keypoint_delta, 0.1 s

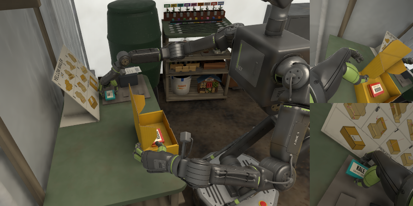R -281 691 1042, 0 100 -1, -98 0 -22, 50, tips 15 14 124, 24 79 125, 7 79 125, -10 40 61, -21 39 55. L -43 586 543, -22 37 90, 97 0 23, 50, tips 15 -14 125, 24 -79 125, 7 -79 125, -10 -40 66, -21 -39 60. Base. Camera 1504, -2 59 81, 100 3 0

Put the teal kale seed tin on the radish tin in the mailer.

R500491500486501497515501504t501521496i499488498m499488498r500501497l500500499 L500500500504500501496500499t500500500i500500501m500500499r500500499l500500500 B500500500
